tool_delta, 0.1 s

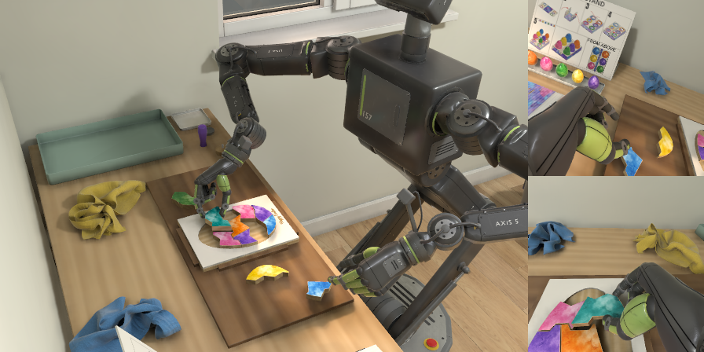R -126 896 1101, 4 83 -55, -100 -1 -9, 19, tips 15 23 124, 15 69 125, 7 45 63, -10 42 56, -22 41 51. L 156 821 822, -66 61 43, 54 -1 84, 20, tips 15 -22 124, 15 -72 125, 6 -43 74, -10 -40 66, -22 -39 59. Base. Camera 953, 0 58 81, 100 0 0

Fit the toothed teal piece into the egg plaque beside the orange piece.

R498498502500502501485t501511497i502490497m500499501r500500500l501499501 L500500500t500500500i500501500m500500500r500500500l500500500 B500500500
